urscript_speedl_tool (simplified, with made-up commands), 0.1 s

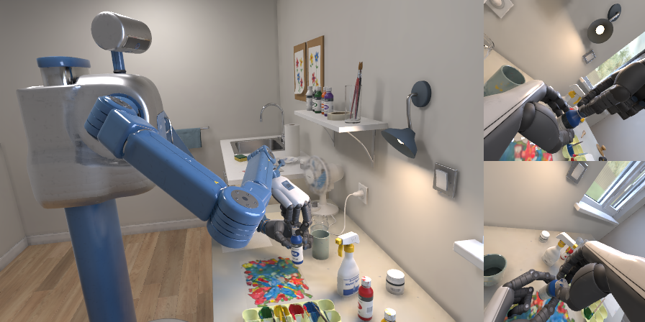R 158 539 1049, 1 100 2, 73 1 -68, 15, tips 22 48 176, 34 82 177, 8 85 177, -14 61 79, -31 59 72. L 158 607 1054, 7 3 -100, -100 0 -7, 34, tips 21 -41 176, 34 -96 178, 9 -97 177, -15 -60 80, -31 -59 72. Camera 754, -2 26 97, 100 7 0

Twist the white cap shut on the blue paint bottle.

right: speedl(in_tool([0.000, 0.000, 0.000, 0.01, -0.01, 0.57]), a=5)
right: rq_move(254)
right: set_thumb([0.000, 0.000, 0.000])
right: set_index([0.000, 0.000, 0.000])
right: set_middle([0.000, 0.000, 0.000])
right: set_ring([0.000, 0.000, 0.000])
right: set_little([0.000, 0.000, 0.000])
left: speedl(in_tool([0.000, 0.000, 0.000, 0.00, 0.00, 0.00]), a=5)
left: rq_move(219)
left: set_thumb([0.000, 0.000, 0.000])
left: set_index([0.000, 0.000, 0.000])
left: set_middle([0.000, 0.000, 0.000])
left: set_ring([0.000, 0.000, 0.000])
left: set_little([0.000, 0.000, 0.000])
